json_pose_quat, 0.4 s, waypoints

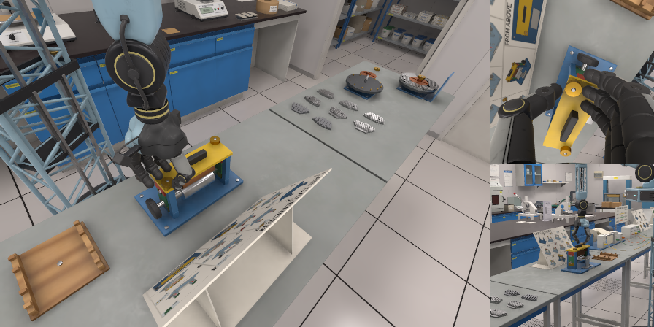R 483 -232 184, 0 0 -100, -96 27 0, 33, tips 0 -29 176, 30 27 178, 0 27 178, -30 27 178. Camera 700 -562 626, -8 70 -71, 97 20 9
{"arm": {"position": [0.483, -0.232, 0.184], "rotation": [0.000, -0.604, 0.797, -0.001], "gripper": 0.033, "thumb": [0.000, -0.029, 0.176], "index": [0.030, 0.027, 0.178], "middle": [0.000, 0.027, 0.178], "ring": [-0.030, 0.027, 0.178]}}

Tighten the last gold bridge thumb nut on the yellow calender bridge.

{"arm": {"position": [0.483, -0.231, 0.180], "rotation": [0.000, -0.615, 0.789, -0.001], "middle": [0.000, 0.028, 0.178]}}
